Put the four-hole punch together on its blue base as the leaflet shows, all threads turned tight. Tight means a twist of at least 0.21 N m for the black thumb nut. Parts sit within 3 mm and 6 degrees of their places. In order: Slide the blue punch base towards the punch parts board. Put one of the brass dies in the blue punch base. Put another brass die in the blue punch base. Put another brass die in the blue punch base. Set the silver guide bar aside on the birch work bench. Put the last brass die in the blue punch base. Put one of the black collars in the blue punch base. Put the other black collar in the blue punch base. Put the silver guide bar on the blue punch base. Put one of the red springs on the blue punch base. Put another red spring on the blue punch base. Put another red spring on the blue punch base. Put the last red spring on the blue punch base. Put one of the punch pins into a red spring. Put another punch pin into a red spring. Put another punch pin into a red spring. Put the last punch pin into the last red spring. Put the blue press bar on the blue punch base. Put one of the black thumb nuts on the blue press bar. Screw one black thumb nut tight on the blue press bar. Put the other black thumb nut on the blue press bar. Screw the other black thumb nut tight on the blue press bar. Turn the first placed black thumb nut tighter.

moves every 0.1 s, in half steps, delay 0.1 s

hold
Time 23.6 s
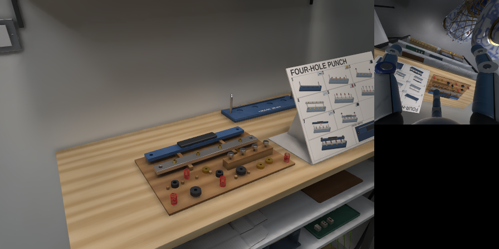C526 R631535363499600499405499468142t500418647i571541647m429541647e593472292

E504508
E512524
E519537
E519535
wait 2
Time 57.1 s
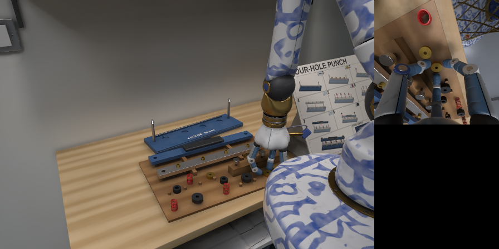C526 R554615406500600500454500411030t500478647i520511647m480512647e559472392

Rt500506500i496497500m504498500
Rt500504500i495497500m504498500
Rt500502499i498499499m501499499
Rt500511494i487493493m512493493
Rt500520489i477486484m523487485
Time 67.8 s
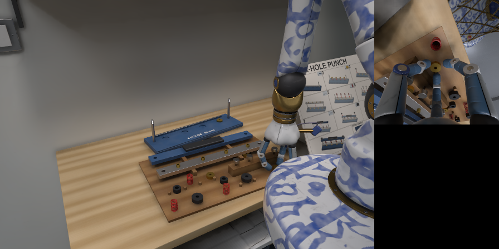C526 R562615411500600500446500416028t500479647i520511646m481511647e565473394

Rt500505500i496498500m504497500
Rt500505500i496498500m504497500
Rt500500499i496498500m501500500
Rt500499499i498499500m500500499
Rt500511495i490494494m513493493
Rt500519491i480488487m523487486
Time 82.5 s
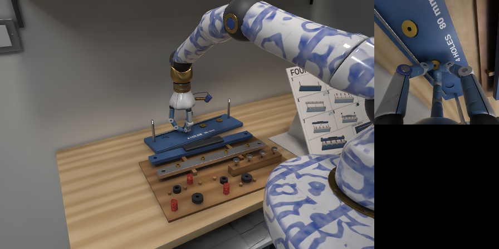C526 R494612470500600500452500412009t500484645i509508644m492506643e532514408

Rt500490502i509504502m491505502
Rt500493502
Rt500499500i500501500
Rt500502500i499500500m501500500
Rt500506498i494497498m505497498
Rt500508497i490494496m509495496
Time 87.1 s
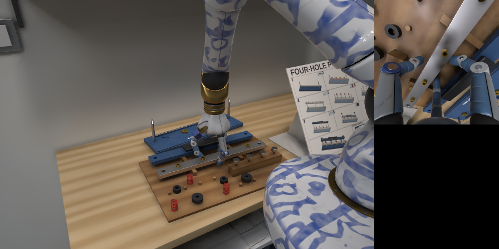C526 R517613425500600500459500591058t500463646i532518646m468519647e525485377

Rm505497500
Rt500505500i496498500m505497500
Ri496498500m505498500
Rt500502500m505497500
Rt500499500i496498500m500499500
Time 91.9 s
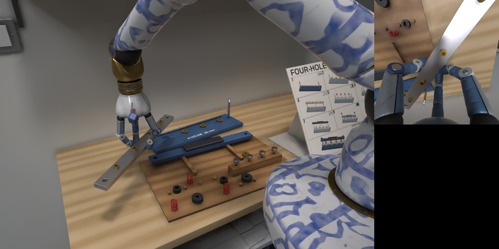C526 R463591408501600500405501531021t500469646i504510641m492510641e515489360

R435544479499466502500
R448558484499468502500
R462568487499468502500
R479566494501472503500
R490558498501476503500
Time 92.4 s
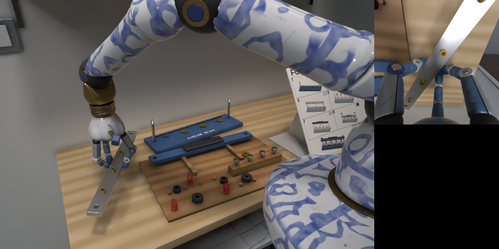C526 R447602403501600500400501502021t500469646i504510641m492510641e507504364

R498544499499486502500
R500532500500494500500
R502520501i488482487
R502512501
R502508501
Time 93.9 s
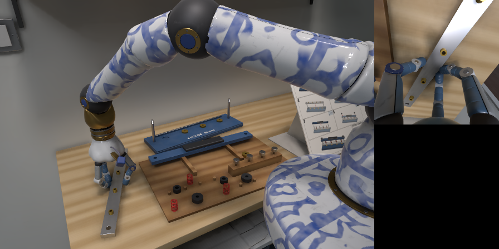C526 R445617402501600500401501487025t500467646i506512642m491512642e504513366

Rt500491501i515505502m485505503
Rt500490501i524509504m479507505
Rt500489501i524506504m480506505
Rt500491501i513502503m490502503
R502496501t500493501i504499501e500496494
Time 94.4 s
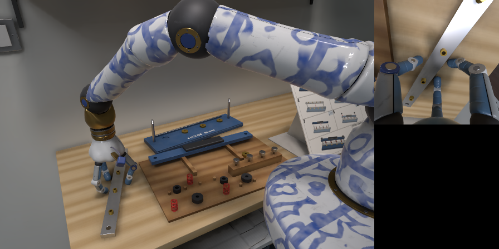C526 R445617402501600500401501487056t500459646i529519646m472518646e504513366

R502484501t500503501i501499501e501490492
R506466502t500512500i495496500m504497500
R514452503500498500500i491494500
R531448508500496500500t500513499i496497500m505497500
R554452517500494500500t500506500i496497500m504497500
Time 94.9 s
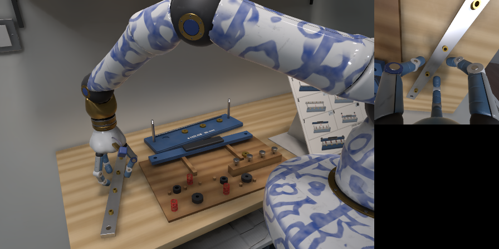C526 R447609403500600500401500486047t500466647i525515647m473516647e505508364

R575460523500494500500t500506500i497498500m504497500
R589470526501494498500t500502499i498499499m503498499
R592476527501494498500t500512496i486492494m514492494
R594480528499492497500t500502500i499500500m501499500e542450512
R596484529499492497500t500505499i494497498m506497498e542456512
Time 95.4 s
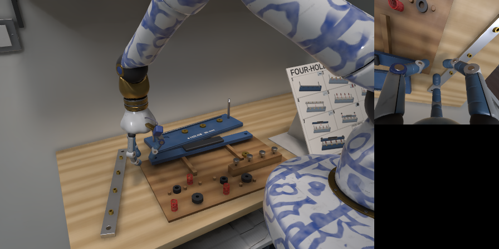C526 R469600409499600501402499480025t500478645i517510644m483510644e516489366

R598488530499494497500t500496502i506503503m495503503e543460517
R598490530501494498500t500498501e544464519
R597494532501494498500e544468519
R596496529499492497500e543472521
R596496529499492497500m499501500e543476523
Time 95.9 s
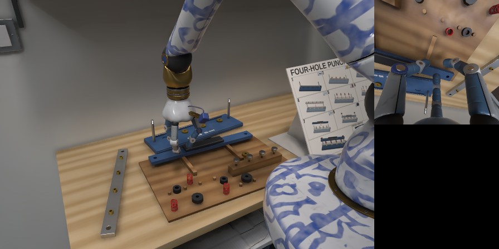C526 R495598417499600500403500474032t500476646i521512646m479512647e529478371

R598498530501494498500e543478523
R598502530500494500500e542482525
R596504529500494500500
R596506529501494498500
R596510529501492498500
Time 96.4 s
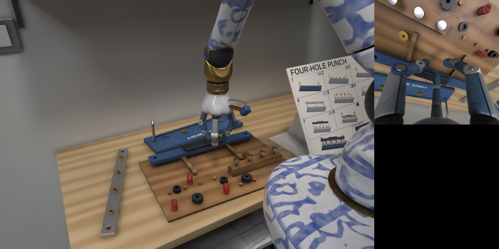C526 R521598425499600500405499468033t500475646i522512647m479513647e541472378

R590512527499494497500
R577516524499494497500
R564522518
R544526513500496500500
R523530507
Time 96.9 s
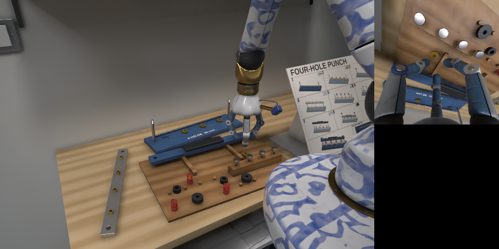C526 R542603432500600499407500463033t500475646i522512647m479513647e551472387

R507524503
R502510501
hold
hold
hold
R496512499
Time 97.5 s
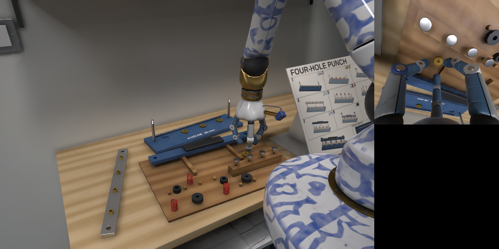C526 R544607432500600500408500462033t500475646i522512647m479513647e552475391

R494522498
R496526499
R500526500
R501524498
R500518500
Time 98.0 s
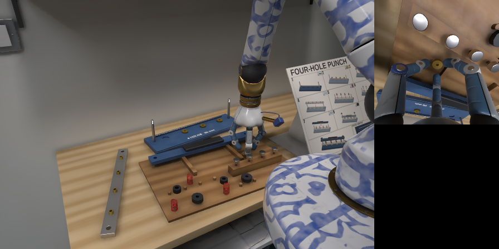C526 R543612432500600499408500462033t500475646i522512647m479513647e550478395

hold
R500502500
Rt500502500i498499500m502498500
Rt500505500i496498500m504497500
Ri496498500
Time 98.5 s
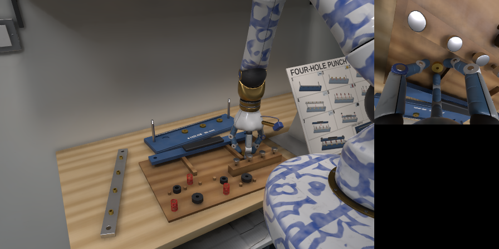C526 R543615432500600500408500462033t500476646i521512647m479512647e550480396

Rt500505500i495498500m504498500
Rt500505500i496498500m505498500
Ri495498500m504498500
Rt500505500i500500499m501500500
Rt500504498i493496497m507496497
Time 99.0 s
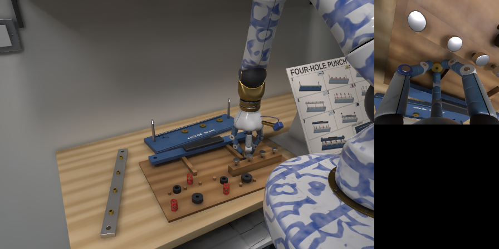C526 R543615432500600500408500462021t500483647i516509647m484509647e550480396

Rt500513493i482489489m518489489
Rt500521488i472484481m528483480
Rt500522487i471483479m529483478
Ri472485480m527484480
Rt500517489i475487482
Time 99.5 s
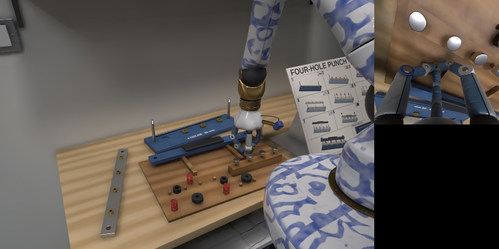C526 R543614432500600500408500462009t500489644i512505644m489507645e550479396

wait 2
R500492500
R497480501500498500500
R484470507500494500500e488488476
R466466515500490500500e480490475
R448464523501484498500e480494479
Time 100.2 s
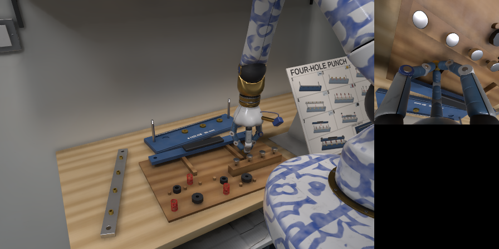C526 R542610433500600500408500460009t500489644i512505645m489507645e549477393

R437462529501480498500e481498484
R427462534500478500500e477504489
R420462535499478502500
R415466536499478502500
R415468536500476500500
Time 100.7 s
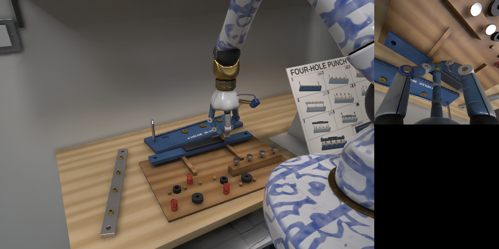C526 R524600440500600500417500444010t500489644i512505645m489507645e543478389

R415472537502476501500
R412476539502476501500
R412480539501478503500
R412486539501478503500
R412494539499476502500
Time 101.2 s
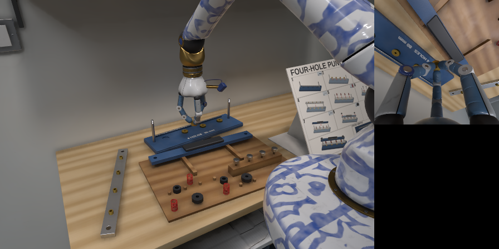C526 R501593451501600500431500427010t500489644i513505645m489507645e536486393

R414506539500476500500
R425526533502478501500
R439546525501480503500
R464556516501486503500
R486556509501490503500
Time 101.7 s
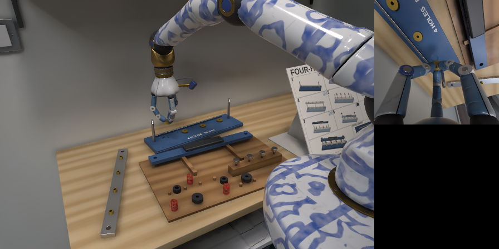C526 R479597460501600499448500414010t500488644i513505645m489507645e527507401

R497548503
R500536500
R503520499
hold
R500498500
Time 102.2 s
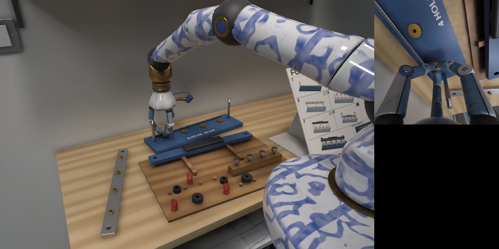C526 R478609461500600499452500412010t500488644i513505645m489507645e525515403

hold
R500500500
R500506500e494504493
R500514500
R500514500
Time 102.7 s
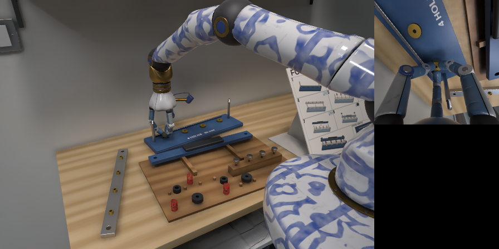C526 R478609461500600500452500412010t500488644i513505645m489507645e525515403

R500512500
R500510500
R500508500
hold
hold
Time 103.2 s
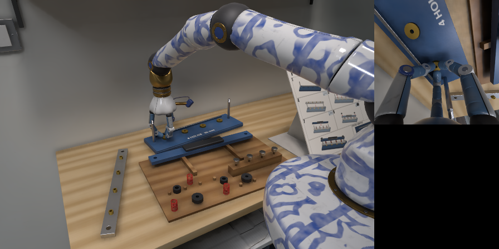C526 R477612461500600500452500412010t500488644i513505645m489508645e524517403

hold
Rt500511493i481492487m517489488
Rt500498499i496500497m502497497
Rt500489502i507506501m492504501
R500500500t500487503i509508502m490505502
Rt500488503i510508503m489506503
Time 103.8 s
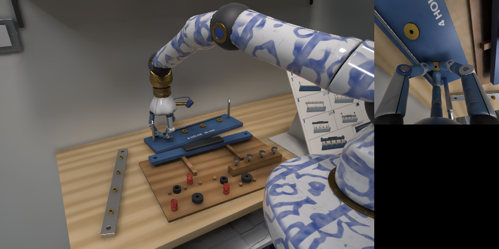C526 R478612461500600500452500412017t500483645i514507644m486508644e524517403

Rt500495501i505503502m495503502
Rt500499500
Rt500501500
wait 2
R500484500
R500468500i500499500
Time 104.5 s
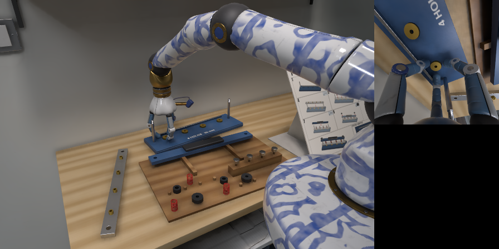C526 R478612461500600500452500412033t500476647i521512647m479512647e524517403

R500450500i499500500
R501436498500502500500t500501500i498499500m501499500
R505422493500514500500i499500500
R514414482500528500500
R529422460500538500500
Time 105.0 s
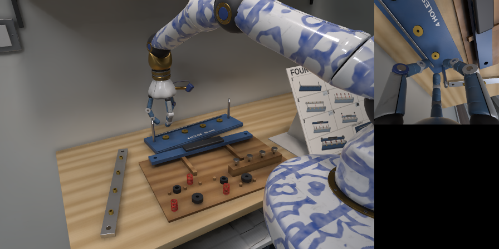C526 R478598460500600500448500414031t500476647i520511647m480512647e526508400

R546440438498544499500
R557464421498546499500
R562486413499546497500e522418431
R563504411499546497500e519434434
R565516411498548499500e519446441
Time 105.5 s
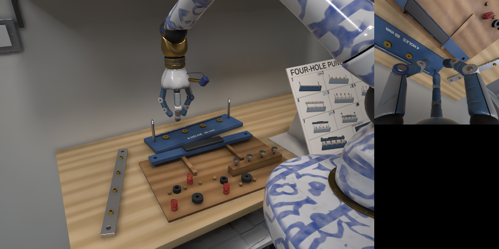C526 R492585441499600501417500445030t500477647i520512647m480511647e532483385

R564524413496546499500
R562530413497546497500
R561534414499546497500
R560538418498546499500
R556540423498544499500
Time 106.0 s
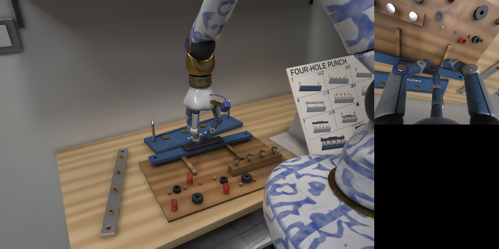C526 R509593417499600501401499486030t500477647i520512647m480511647e538471371

R551542430498540499500
R543540439498534499500
R533538453498530499500
R520536471499520497500
R510532487499510497500
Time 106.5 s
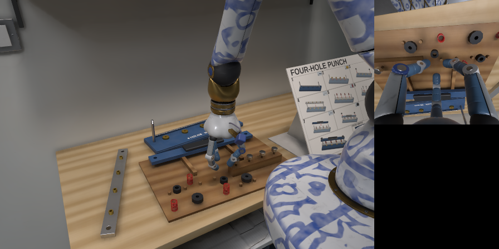C526 R520604401500600500402500519030t500477647i520512647m480511647e539469367

R504520495500504500500
hold
hold
hold
R503510499
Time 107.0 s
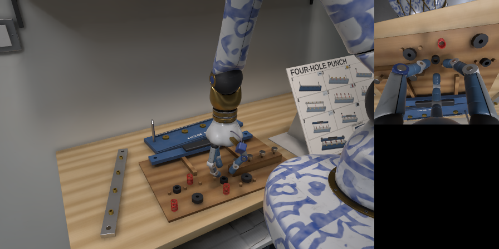C526 R521607400500600500402500522030t500477647i520512647m480511647e537471369

R505522498
R504528500
R503528499
R501524498
R500516500
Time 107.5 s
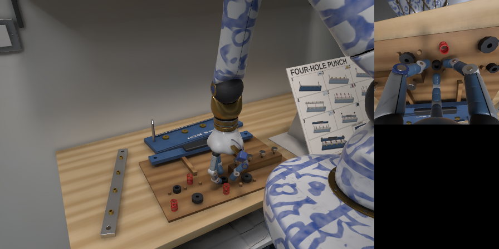C526 R522613400500600500402500522030t500477647i520512647m480511647e535474374

R500508500
hold
hold
Rt500503500i497498500m503499500
Rt500505500i495497500m505498500
Rt500505500m505498500
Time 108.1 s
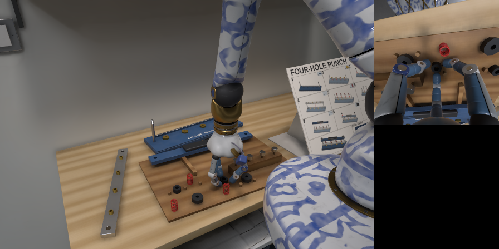C526 R522615400500600500402500522030t500477647i520511647m480511647e534476376

Rt500505500i495497500m505497500
Rt500505500i495497500m505497500
Rt500505500i495497500m505497500
Rt500503498i495497497m504497497
Rt500508495i489494493m510494493
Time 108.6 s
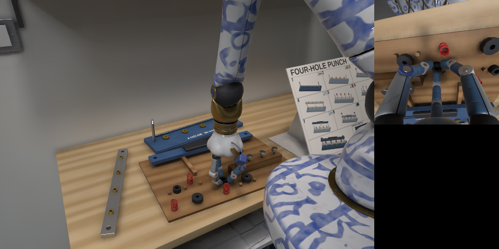C526 R522615400500600500402500521018t500483648i515509648m486509648e534476376

Rt500512493i483490489m516491489
Rt500513494i483490490
hold
Rm515492492
hold
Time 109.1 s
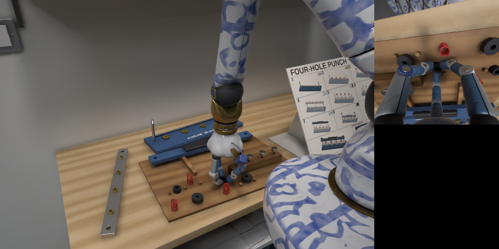C526 R522615400500600500402500522015t500484646i514508647m487507646e534476376

hold
R500488500
R501474503e506484474
R502460507
R503450514500498500500
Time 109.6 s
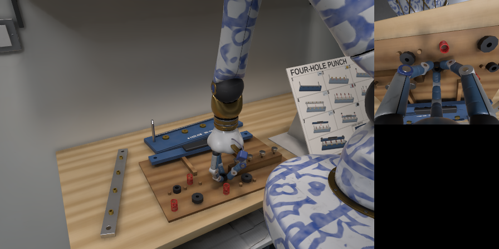C526 R522611400500600500402500521015t500484646i514508647m487507646e535474373

R507446533500496500500
R509446553498494499500
R513450572498494499500
R516454586501494498500
R516460590501494498500
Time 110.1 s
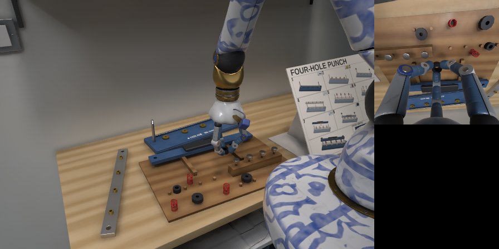C526 R524597413500600500401500517015t500484646i514508647m487507646e542468370

R516466592500494500500
R517472595500494500500
R519476595502494501500
R519480595503494499500e496524543
R517482595503492499500e495530545
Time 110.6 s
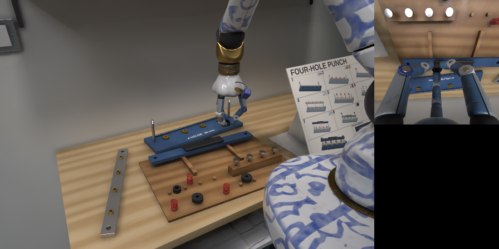C526 R529589439500600499401500512015t500485646i514508647m487507646e545471380

R516484596502492501500e499534551
R518486597502494501500
R518488597502494501500
R518490597502494501500
R518492597502494501500t500512494i483490490m515493492
